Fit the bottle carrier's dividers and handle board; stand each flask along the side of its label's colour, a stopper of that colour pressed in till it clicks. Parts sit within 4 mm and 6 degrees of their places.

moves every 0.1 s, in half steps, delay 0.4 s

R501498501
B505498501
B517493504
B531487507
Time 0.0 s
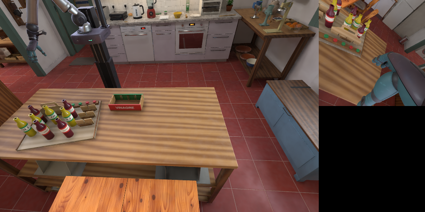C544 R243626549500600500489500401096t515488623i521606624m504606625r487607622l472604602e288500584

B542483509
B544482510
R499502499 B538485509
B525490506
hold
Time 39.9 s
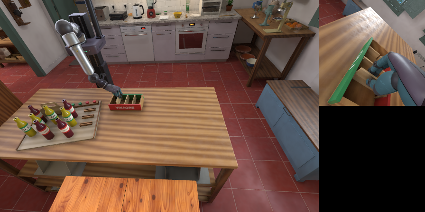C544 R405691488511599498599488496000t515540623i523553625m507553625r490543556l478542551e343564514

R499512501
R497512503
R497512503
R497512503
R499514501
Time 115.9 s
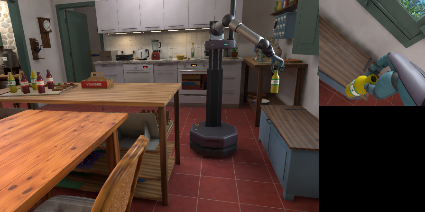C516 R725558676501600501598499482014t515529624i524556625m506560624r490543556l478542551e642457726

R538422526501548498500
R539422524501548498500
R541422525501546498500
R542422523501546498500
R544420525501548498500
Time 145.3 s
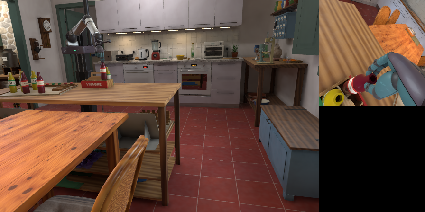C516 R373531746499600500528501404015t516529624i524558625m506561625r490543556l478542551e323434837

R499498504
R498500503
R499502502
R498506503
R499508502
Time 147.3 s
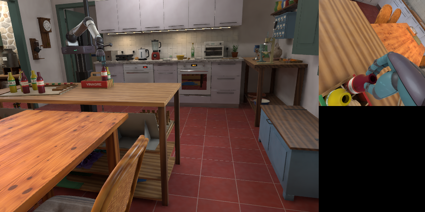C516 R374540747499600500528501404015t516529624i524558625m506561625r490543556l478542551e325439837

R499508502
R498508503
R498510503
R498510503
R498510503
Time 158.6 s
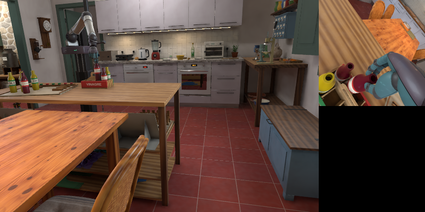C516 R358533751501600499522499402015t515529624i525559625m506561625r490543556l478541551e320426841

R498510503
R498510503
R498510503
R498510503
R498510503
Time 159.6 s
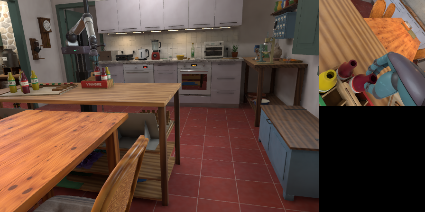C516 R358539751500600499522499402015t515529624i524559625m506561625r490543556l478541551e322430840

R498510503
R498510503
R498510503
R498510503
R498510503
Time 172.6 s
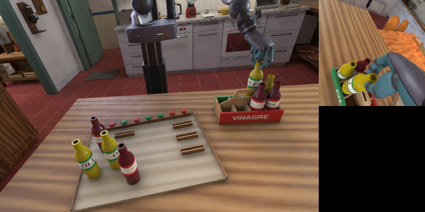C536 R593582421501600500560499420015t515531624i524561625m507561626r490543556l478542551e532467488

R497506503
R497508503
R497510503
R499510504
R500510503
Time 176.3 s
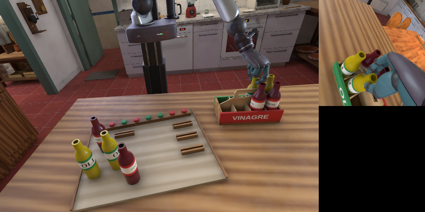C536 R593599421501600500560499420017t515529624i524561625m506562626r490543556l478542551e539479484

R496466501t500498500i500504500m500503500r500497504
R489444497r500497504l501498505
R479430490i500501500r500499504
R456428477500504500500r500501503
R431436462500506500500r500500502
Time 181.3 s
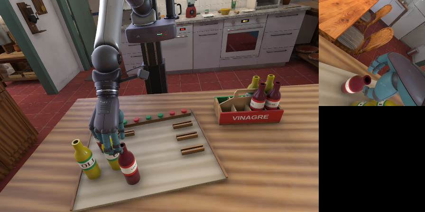C536 R459593337500600500493500400036t515521624i524572625m506573626r490540566l479539559e461492439

Rt500499500i500495500m500495500
R499500501t500499500i500495500m500495500
Ri500495500m500500499
Rm500501500
Rt501511498i499497499m500496499r500500499l500500499
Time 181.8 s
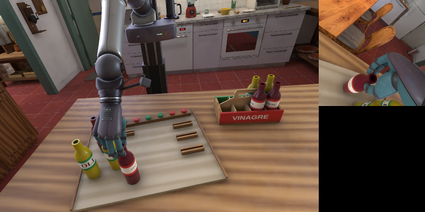C536 R460599337500600500493500400021t515528625i524564625m506563625r490540566l479539559e461496438

Rt501518495i499494497m500492497r500500497l500500497
Rt501512497i499496498m500494498
Rt501512497i499493498m500493497r500500497
R500496503t501514496i498492498m500492497r500500497l501501498
R500486503t501515495i498492497m499491496l501501498
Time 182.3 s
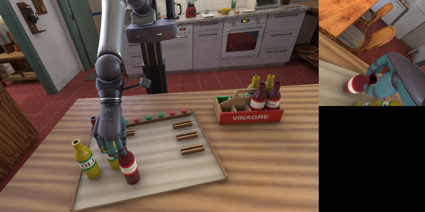C536 R460599337500600500493500400019t515527625i524560626m506561625r490540566l479539559e461496437

R503470506r500500497l501501498
R514452511499500499500t502517495i499492497r500501497l500500498
R532438522t502519495i499491497m500490496l500500498
R559434537t502521493i498490496m500489495r500501497l500500498
R582440551500498500500t502522493i498489496l500501498
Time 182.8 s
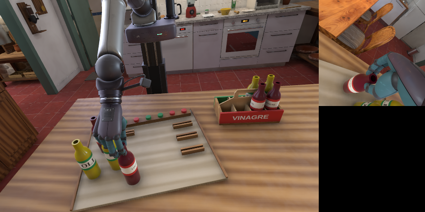C536 R460599337500600500493500400017t515528624i524560626m507561625r490540561l479540555e461496438

R600448560r500501498
R610458567m499488495l500501499
R614466571
R617470574500498500500r499501499
R617474574
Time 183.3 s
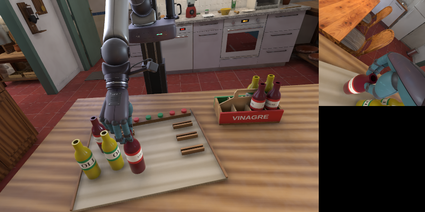C536 R468589342500600499493499400016t515529624i523560625m506561625r490541557l479541552e467484442

R619476573
R619478573501498499500
R619480573
R617482574500498500500
R617482574500498500500
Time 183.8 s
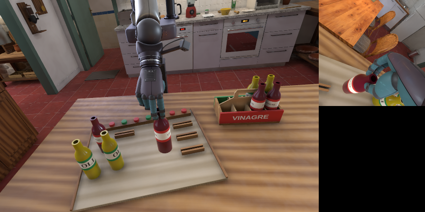C536 R492582357500600499495499400016t515529624i524559625m505560625r490542556l478542551e487471451

R619484573
R619484573500498500500
R619486573500498500500
R620486574
R620488574500498500500
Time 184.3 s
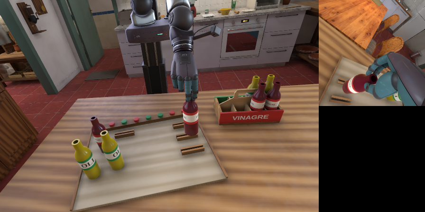C536 R518579371500600499496499400016t515529624i524559625m505560625r490542556l478542551e509466464

R620490574500498500500
R619492573
R617494571500498500500
R613498567
R606502563500498500500
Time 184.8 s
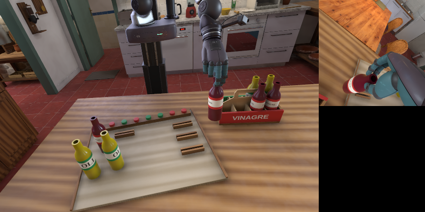C536 R543576386500600499497499400016t515529624i524559625m505560625r490542556l478542551e526467480

R587510554
R566516541
R540522528
R521524515
hold
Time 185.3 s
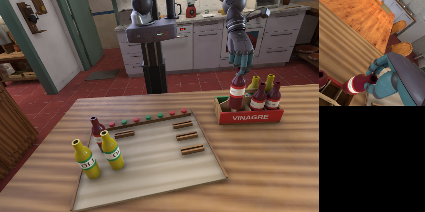C536 R568576400500600499498499400016t515529624i524559625m505560625r490542556l478542551e538472495

R501506504t501522493m500488494r500501500
hold
hold
hold
R497496503
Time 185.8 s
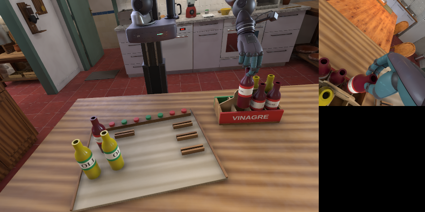C536 R577581406500600500499500400016t515529624i524559625m505560626r490542556l478542551e544477499

R494496506
R495496509
R493496510
R493496510
R494498506
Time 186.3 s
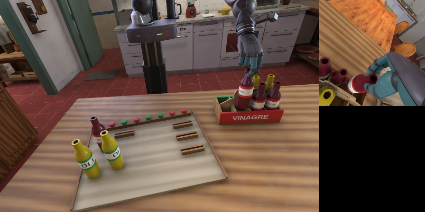C536 R577582406500600499499500400016t515529624i524559625m505560625r490543556l478542551e544478499

R496498504
R497500503
R497504503
R499506504
R500508503
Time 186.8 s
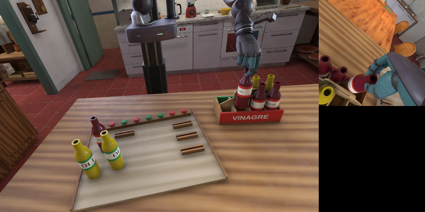C536 R577582407500600499499499400015t515529624i524559625m505560625r490543556l478542551e544477500

R499508501
R499510501
R497510503
R497510503
R497508503
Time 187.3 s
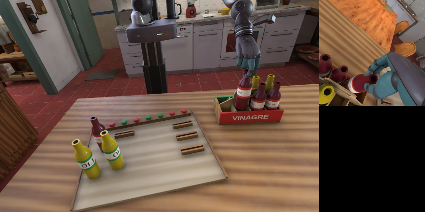C536 R577584407500600500499500400015t515529624i524559625m505560625r490543556l478542551e544478500

R497508503
R497508503
R497510503
R499510501
R499510501
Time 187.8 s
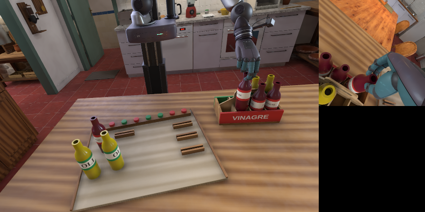C536 R577587407500600499499499400015t515529624i524559625m505560625r490543556l478542551e545480499

R499508501
R497510503
R497510503
R497510503
R499508501
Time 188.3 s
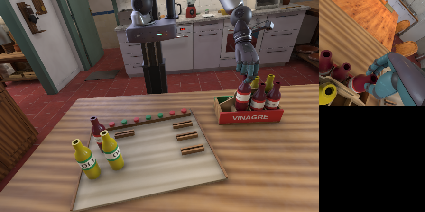C536 R577590407500600500499500400015t515529624i524559625m505560625r490543556l478542551e546482499

R499508501
R497508503i498491497m500487493
R497510503
R497510503
R497510503
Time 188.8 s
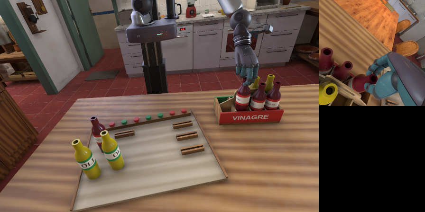C536 R577593407500600500499500400015t515529624i524559625m505560625r490543556l478542551e547484498

R499508501
R499508501
R499508501
R497510503
R497510503
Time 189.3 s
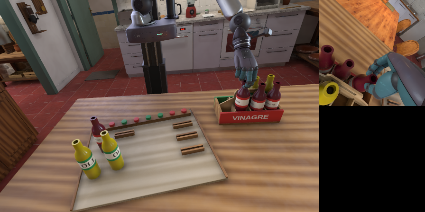C536 R577596407500600500499500400016t515529624i523559625m506560625r490543556l478542551e548486498

R497508503
hold
hold
hold
hold
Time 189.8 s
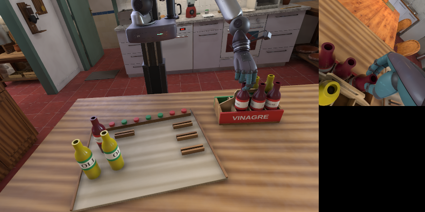C536 R577598407500600500499500400016t515529624i523559625m506560625r490543556l478542551e549488498

hold
hold
R496496501
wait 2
R497498503t500511497i499495498m500493497
R497500503t500499500i500499500m500499500
Rt500498500i500502500m500502500
Rt500496500i500505500m500504500
Rt500493500i500512500m500511500r500499502l500499501
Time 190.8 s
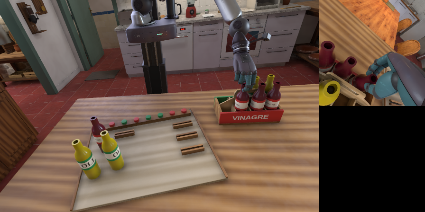C536 R576599407500600500499500400016t515529624i523559625m506560625r490543556l478542551e549489497

R499496501i500512500m500510500r500500504l500498504
R499484501t500498500i500510500m500507500r500499504l500499503
R496466501t500499500i500504500m501504500r500497504l501499505
R489444500i500501500r500498504l501499504
R477426495r500499505l501499504
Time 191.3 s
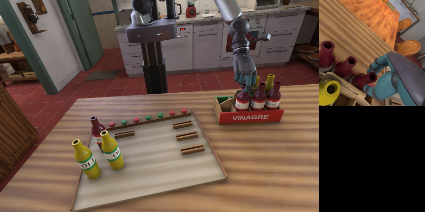C536 R576600407500600499499499400030t514522624i524568625m506568625r490542557l478541552e549489497

R453424485500502500500
R426430476500504500500
R402446466500506500500r500500501l500500501
R386458460500508500500
R376470456500510500500
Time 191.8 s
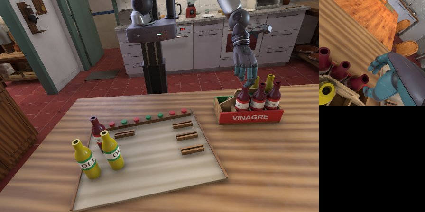C536 R574590407500600499499499400038t514520624i524574625m507574625r490540564l479539558e547483498

R370478453500512500500
R369484451500512500500
R369488451500512500500
R369492451500512500500
R369494451500512500500
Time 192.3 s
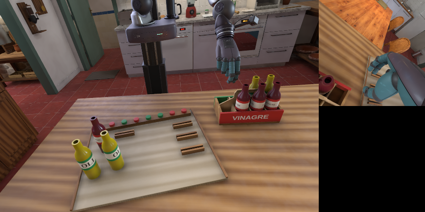C536 R553581398500600499493499400038t514520624i524574625m507574625r490540566l478539560e537471492

R369498449500514500500
R370500450500514500500
R369500449500514500500
R369500449500514500500
R369502449500514500500
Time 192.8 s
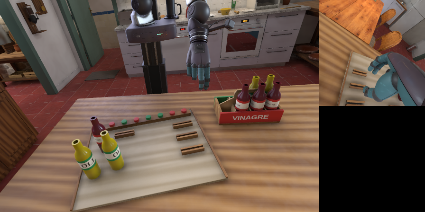C536 R526579388500600500485500401038t514520624i524574625m507574625r490540566l478539560e525466480

R370504447500514500500
R372508449500512500500
R369508449499512501500
R369508449497512500500
R369508449499512499500
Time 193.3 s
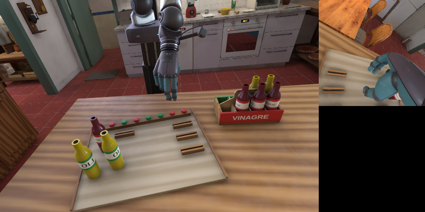C536 R499580376500600500475500403038t514520624i524574625m507574625r490540566l478539560e511465467

R369510449500512500500
R370512450500512500500
R372518451500512500500
R378520454499510499500
R392526460499508501500
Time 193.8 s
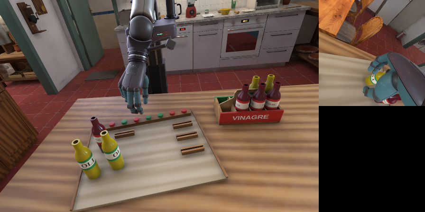C536 R472582365500600500466500406038t514520624i524574625m507574625r490540566l478539560e494468455

R412530468
R442532480
R467530491499502499500
R486522497
hold
